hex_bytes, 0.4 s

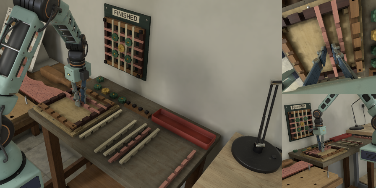R -235 691 982, 0 100 0, 63 1 77, 20. Base. Camera 725, 3 55 84, 100 -5 0

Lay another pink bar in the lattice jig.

75D7EF64A7FC8048C5E22800800800
